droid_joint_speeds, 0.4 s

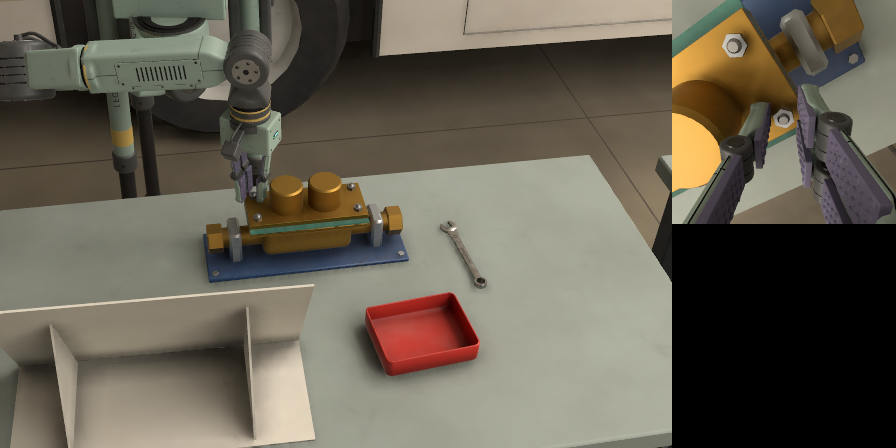R joints 42 112 -67 122 -59 96 109, 541 160 121, -1 0 -100, -37 -93 0, 18. Torso joints 603. Base. Camera 1814 242 1130, -76 3 -65, 2 100 3

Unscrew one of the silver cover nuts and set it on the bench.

[0.03, 0.06, -0.02, 0.00, 0.04, -0.05, 1.49, 0.94, -0.002, 0.000, 0.000, 0.000]
